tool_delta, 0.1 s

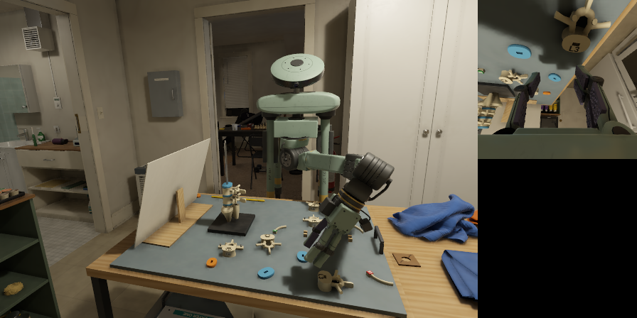R 172 401 624, -54 84 4, -6 1 -100, 62. Base. Camera 1355, -1 24 97, 100 4 0

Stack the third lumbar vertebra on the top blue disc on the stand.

R529530504498501498500
